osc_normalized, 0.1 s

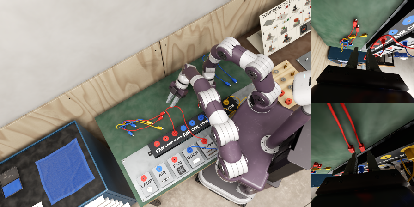R 336 -157 45, -21 53 -82, -93 -37 -1, 30. L 487 -11 158, 18 64 -75, -94 33 6, 26. Base. Camera 126 472 1554, 29 -29 -91, -86 -49 -12

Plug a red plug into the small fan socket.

[-0.003, -0.003, -0.029, 0.001, 0.001, 0.007, 0.37, 0.000, 0.000, 0.000, 0.000, 0.000, 0.000, 0.45, 0.000, 0.000, 0.000]
